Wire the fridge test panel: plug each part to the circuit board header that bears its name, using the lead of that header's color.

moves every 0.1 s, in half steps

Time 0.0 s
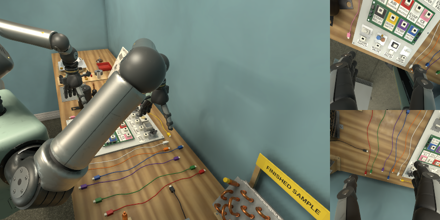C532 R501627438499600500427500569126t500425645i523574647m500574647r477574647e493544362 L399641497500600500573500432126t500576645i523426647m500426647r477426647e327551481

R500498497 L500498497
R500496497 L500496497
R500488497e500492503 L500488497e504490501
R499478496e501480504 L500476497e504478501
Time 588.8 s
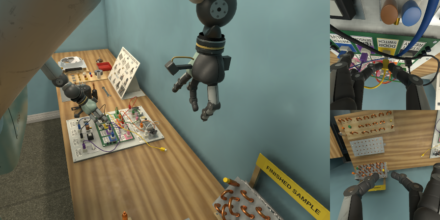C532 R528570367499600500463500593026t500477645i523603629m500521647r477603629e489488301 L421682516552584519460504591009t500515644i523423645m500488645r477423646e351553492

L518510507492502514500t500476488m500535478
L521504510r500501500
L514500505t500480490i500501500m500529484
L506500500
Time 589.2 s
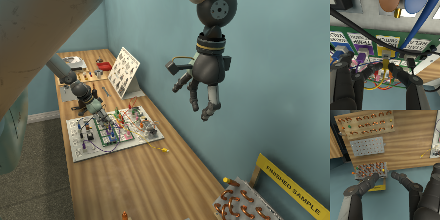C532 R528571367499600500463500593026t500477645i523603629m500521647r477603629e490488301 L425684518546587515460505592009t500515644i523423646m500488645r477423645e354555493

L500502497i500500499r500499500
L499504499
L497506497
L500506497
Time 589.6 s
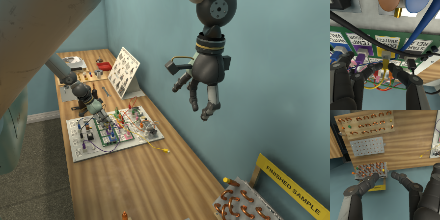C532 R528570367499600500463500593026t500477645i523603629m500521647r477603629e489488301 L425685518546587515460505592009t500515644i523424645m500488645r477422645e355556493

L497508497500500497500t500477489i500499500m500532481
L496510496500500494500t500473485m500538475
L494514497501500490500t500470482m500542469
L491518497501500487500t500466479m500546463
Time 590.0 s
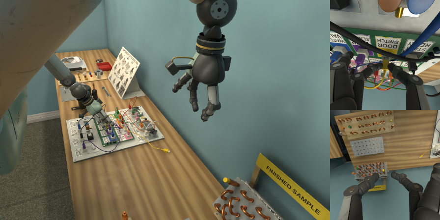C532 R528570366499600500463500593026t500477645i523603629m500521647r477603629e490488301 L425686518551585516461507592009t500515643i523422645m500488645r477422645e355557493

L491520497500500489500t500463475m500550456
L494520497498500493500t500461471m500553449
L494524497497500497500m500553450
L497526497
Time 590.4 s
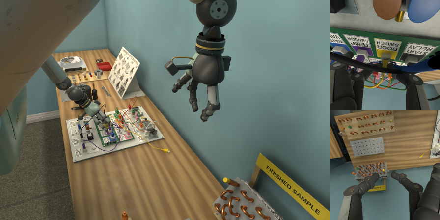C532 R528570366499600500463500593026t500477645i523603629m500521647r477603629e490488301 L424688518556581515461510592008t500513642i523422645m500488645r477422645e356559493

L499520499
Lt500463474
hold
hold
hold
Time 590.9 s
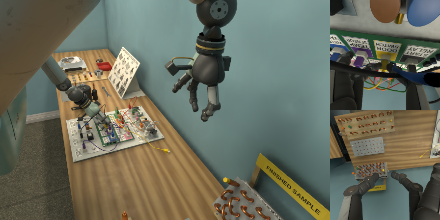C532 R528570366499600500463500593026t500477645i523603629m500521647r477603629e490489301 L425688518557581515461510592008t500512641i523422645m500486645r477422645e357560493

L499506496501500504500
L499498496
L499496496
hold
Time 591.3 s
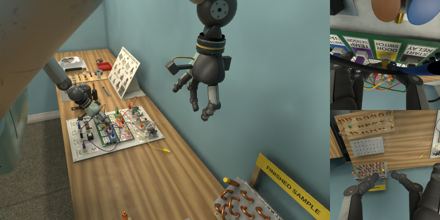C532 R528571367499600499463500593026t500477645i523603629m500521647r477603629e490489301 L424688518556582515461510592008t500512642i523422645m500487645r477422645e356559493

hold
Lt500466478m500551456r500501501
Lt500470482i500502501m500547464r500503501
L499498499t500474486i500506502m500542471r500506503
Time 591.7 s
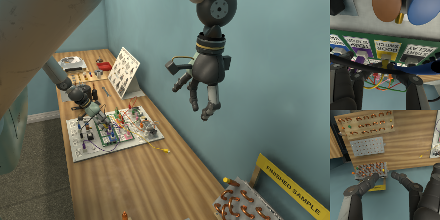C532 R528570367499600500463500593026t500477645i523603629m500521647r477603629e489488301 L424688517556582515461509592008t500513642i523423645m500487645r477423645e356559493

Lt500479490m500536479
L499498499t500482492i500502501m500531483r500503501
Lt500478489i500498500m500537477r500500499
Lt500492496i500492497m500521489r500493497
Lt500516500i500481490m500486499r500481490
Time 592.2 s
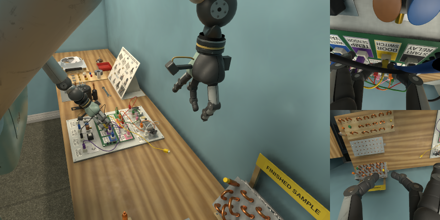C532 R528570367499600500463500593026t500477645i523603629m500521647r477603629e489488301 L424687517555582515461509592009t500514643i523424646m500487646r477423645e356559493

Lt500522499i500474484m500488498r500475484
Lt500526497i500478485m500488497r500479485
Lt500508500i500487490m500490500
Lt500497502m500497502
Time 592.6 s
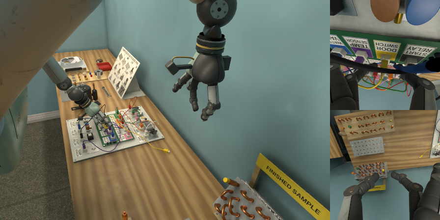C532 R528570367499600500463500593026t500477645i523603629m500521647r477603629e489488301 L424688518555582515461509592043t500535641i523399630m500474643r477399630e356559493

Lt500491503m500500503
Lm500503502
hold
Lt500498501m500502501
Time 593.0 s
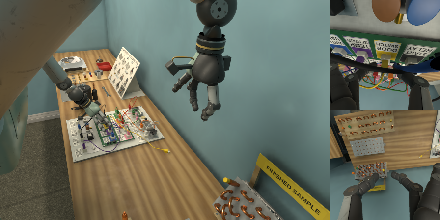C532 R528570367499600500463500593026t500477645i523603629m500521647r477603629e489488301 L424688518555582515461509592034t500527644i523397629m500475646r477397628e356559493

hold
hold
hold
L491472494t500501500i500500501m500499500r500501501
L483446492
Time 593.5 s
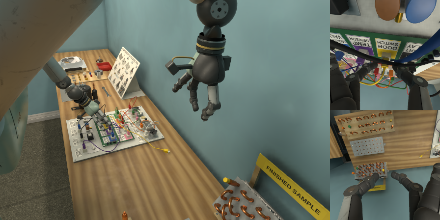C532 R528570367499600500463500593026t500477645i523603629m500521647r477603629e489488301 L423684517555582515461509592033t500526645i523396628m500475647r477397629e354557493

L474422492
L477410489500498500500e437442473
L498418482493482510500
L525432474488464521500
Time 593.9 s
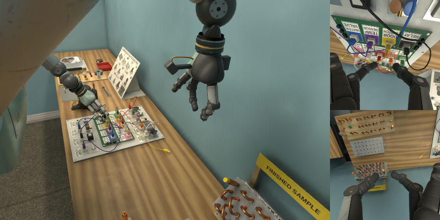C532 R527570366499600500463500593026t500477645i523603629m500521647r477603629e490488301 L421667514550585518452510587035t500527645i523398630m500475647r477398629e342545487

L545450471483456526500
L558462469481452526500
L565474468478452523500
L565478468476452522500
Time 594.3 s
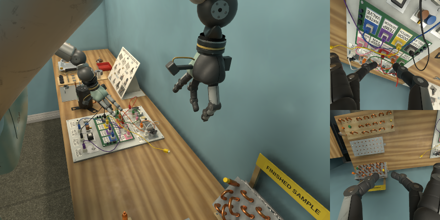C532 R528571367499600500463500593026t500477645i523603629m500521647r477603629e490488301 L433660508528594518424511564035t500527645i523398630m500475647r477398629e348548490

L569482466475450520500
L572486464473450519500
L576490462471450516500
L574494464469452512500
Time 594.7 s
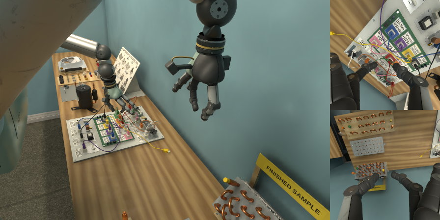C532 R528570367499600500463500593026t500477645i523603629m500521647r477603629e490488301 L449658501512599505405510529035t500527645i523398630m500475647r477398629e369558496

L574498464469452509500
L574500464469450506500
L574502464470452502500
L574504464470452499500
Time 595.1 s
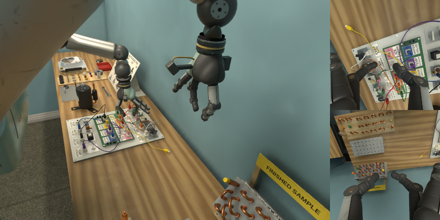C532 R528570367499600500463500593026t500477645i523603629m500521647r477603629e489488301 L465659493511598486401509491035t500527645i523398630m500475647r477398629e386564497

L574508464470452496500
L573512462470452493500
L573514462472452489500e530524492
L572516464472450486500
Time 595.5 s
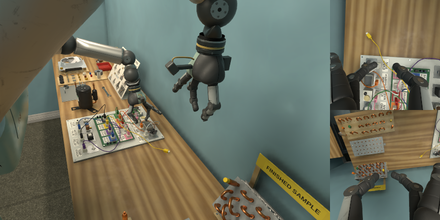C532 R528570367499600500463500593026t500477645i523603629m500521647r477603629e489488301 L480661486521594472409508458035t500527645i523398630m500475647r477398629e395569495

L573518465471450483500
L572524464474452481500
L569528464476452479500
L566534464480452478500
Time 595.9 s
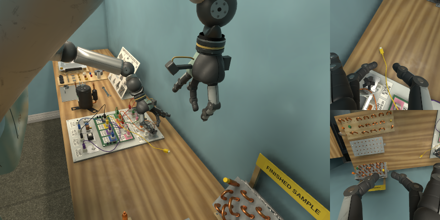C532 R528570367499600500463500593026t500477645i523603629m500521647r477603629e489488301 L498668478547582467435507424035t500527645i523398630m500474647r477398629e395578493

L562542465481452476500
L556548468484454476500
L543552475488460478500
L532552481493468479500
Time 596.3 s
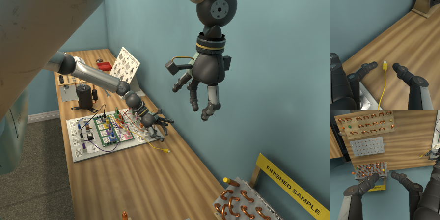C532 R528570367499600500463500593026t500477645i523603629m500521647r477603629e489488301 L509677473566571475460505409035t500527645i523398630m500474647r477398629e393590488

L517542488497480486500
L506530494e511520486
L501518499
L500510497
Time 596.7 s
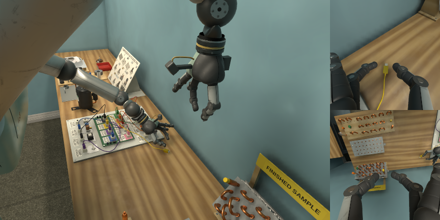C532 R528570367499600500463500593026t500477645i523603629m500521647r477603629e489488301 L512684472572566480468506405035t500527645i523398630m500474647r477398629e394596484

L499504496
hold
hold
L496514496501504501500
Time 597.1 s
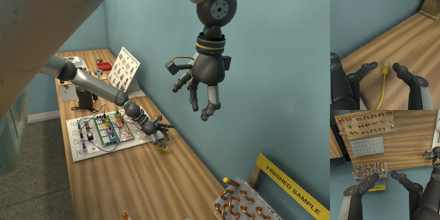C532 R528570367499600500463500593026t500477645i523603629m500521647r477603629e490488301 L512685471572566480468506406035t500527645i523398630m500474647r477398629e394596484

L496530493501508504500
L497540492503510506500
L497540494503508503500
L496534496501506501500
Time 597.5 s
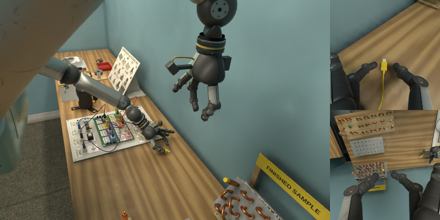C532 R528570367499600500463500593026t500477645i523603629m500521647r477603629e490488301 L511693471569569477462507408035t500527645i523398630m500474647r477398629e399599481

L496526496
L499518499
L499514496
L499506499
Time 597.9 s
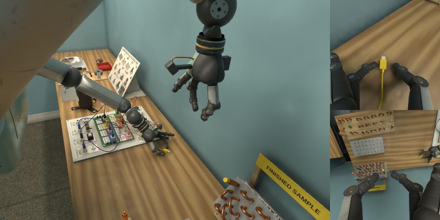C532 R528570367499600500463500593026t500477645i523603629m500521647r477603629e489488301 L511698470568569475461506408034t500527645i523398630m500474647r477398629e401602479

hold
hold
Lt500501501
Lt500500501m500502500
Lt500496501m500505500
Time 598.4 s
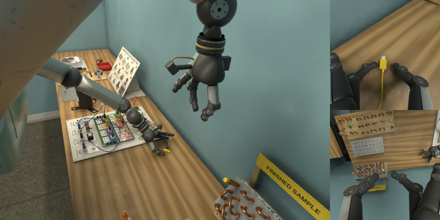C532 R528570367499600500463500593026t500477645i523603629m500521647r477603629e490488301 L511698470568569475460506408034t500527645i523398630m500475647r477398629e401602479

Lt500492500m500509500
Lt500489500m500511500
L500504500t500495500m500502500
Lt500486495i500501500m500518492r500502502
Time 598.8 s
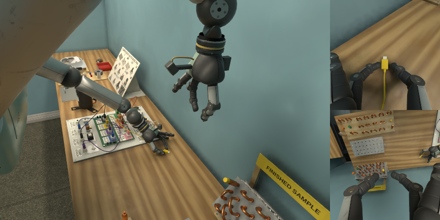C532 R528570366499600500463500593026t500477645i523603629m500521647r477603629e490488301 L511698470568569475460506408019t500521645i523398630m500484647r477398629e401602479

Lt500471486i500503502m500539476r500505505
Lt500460473i500505504m500551455r500506505
Lt500459471i500505504m500551452r500506505
Li500504503r500506505
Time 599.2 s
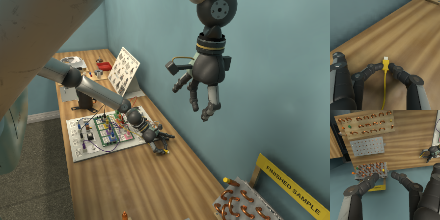C532 R528570367499600500463500593026t500477645i523603629m500521647r477603629e490488301 L511698470568569475460506408008t500515643i523407637m500489644r477403634e401602479

Lt500461472i500503502r500506505
Li500502501r500506505
Li500501500r500506505
hold
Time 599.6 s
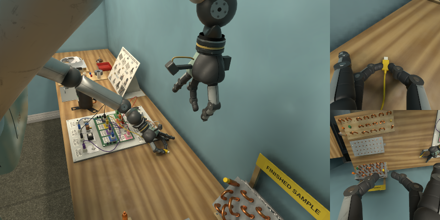C532 R528570367499600500463500593026t500477645i523603629m500521647r477603629e490488301 L511698470568569476461507408008t500515643i523413641m500489644r477406636e401602479

hold
L497500497499500501500
Lt500462473i500496497r500506504
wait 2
L493478499
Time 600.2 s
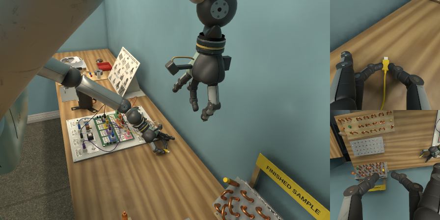C532 R528570367499600500463500593026t500477645i523603629m500521647r477603629e490488301 L511698471568569476461507408008t500515643i523416643m500489644r477407637e401602479

L486454500499502501500
L472432509499508501500t500463475m500549455r500505503
L455424515499518501500t500467480i500497498m500545464r500505503e465444542
L438426524499530499500t500472485i500499499m500540472r500507504e467436543
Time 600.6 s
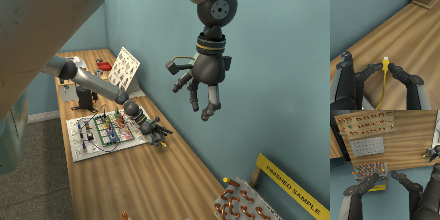C532 R528570367499600500463500593026t500477645i523603629m500521647r477603629e489488301 L506686472566570472455506411008t500515643i523417643m500489644r477414642e394593486

L425436528497540500500t500476488i500498499m500536478
L416442532499544501500t500472484i500496497m500541471r500502501
L411450534499546501500t500468481i500494496m500545464
L409458534499546501500t500464477i500495497m500549457
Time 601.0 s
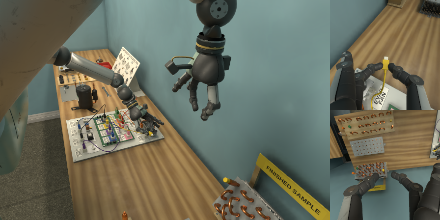C532 R528570367499600500463500593026t500477645i523603629m500521647r477603629e489488301 L488674479554570453430505428008t500515643i523417644m500489644r477418644e387581493

L407464535499546501500t500461473m500551451
L406470534499548501500i500495497
L404472535499548501500m500551450
L406476534499548501500
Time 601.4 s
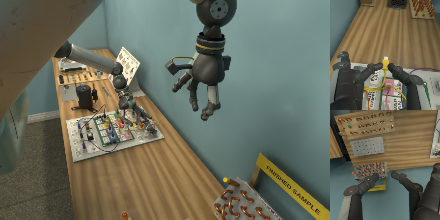C532 R528570367499600500463500593026t500477645i523603629m500521647r477603629e489488301 L470668486537570438412504452008t500515643i523413641m500489644r477418644e389573495

L406480534500548503500
L409480534510546504500
L409480534520546505500e530448507
L408484528528546505500e496442510
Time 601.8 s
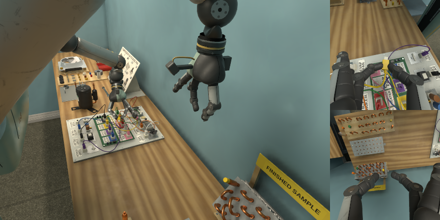C532 R528571367499600500463500593026t500477645i523603629m500521647r477603629e489488301 L448664495510574434401503488008t500515643i523412641m500489644r477418644e396565496

L411486525534544502500
L415490524537542499500t500464476m500550454
L421492524538540495500t500467479m500547460
L425496522538538492500t500466478m500547461
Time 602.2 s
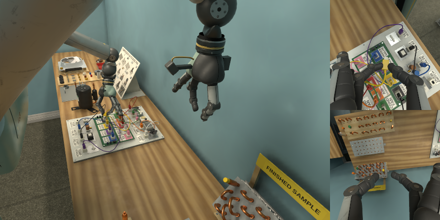C532 R528570367499600500463500593026t500477645i523603629m500521647r477603629e489488301 L431662500494587452401503516008t500515643i523412641m500489644r477418644e382556498

L427498521538536490500t500470482i500501500m500543468r500501500
L430498521539534485500t500475487i500502501m500537476r500503501
L432498518539534482500t500480491m500530483r500503501
L432500518538532481500t500482492i500503502m500528485r500503501
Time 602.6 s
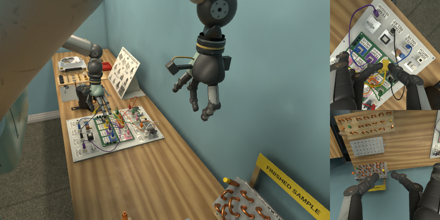C532 R528570367499600500463500593026t500477645i523603629m500521647r477603629e490488301 L414662507495598484411503546009t500515643i523414642m500488645r477421645e359553494

L435502518538532478500t500481492r500503501
L435506518538532475500i500501501
L437508516536530474500t500478489i500498499m500532481e386498428
L437508516534528471500t500474486i500497498m500537475e388496417
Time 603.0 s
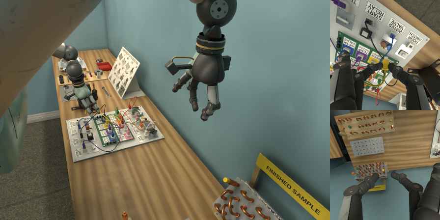C532 R528570367499600500463500593026t500477645i523603629m500521647r477603629e490488301 L402663511508599507423502564009t500516644i523415643m500488645r477423646e333553482

Re501502504 L438510518533530468500t500478489i500497498m500532481e398498410
L438514518532530467500t500474486m500537475e415500409
L441518518531530466500t500470483m500542470r500499500e432508418
L441524518529530464500t500466479i500497498m500546463e451518433
